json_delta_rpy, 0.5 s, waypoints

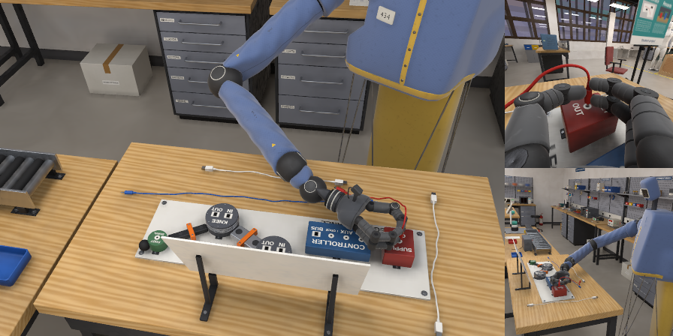R 669 335 91, -9 99 -4, 100 9 -3, 5, tips 0 -16 158, 15 9 160, -15 14 160. Base. Camera 1448 573 1028, -53 -51 -68, -66 75 -5

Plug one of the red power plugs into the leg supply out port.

{"arm": {"position": {"x": -0.7, "y": 4.2, "z": -3.6}, "grip": 0.00, "thumb": {"thumb_x": 0.0, "thumb_y": 3.9, "thumb_z": -2.1}, "index": {"index_x": 0.0, "index_y": -3.7, "index_z": -1.5}, "middle": {"middle_x": 0.0, "middle_y": -4.1, "middle_z": -1.6}}}
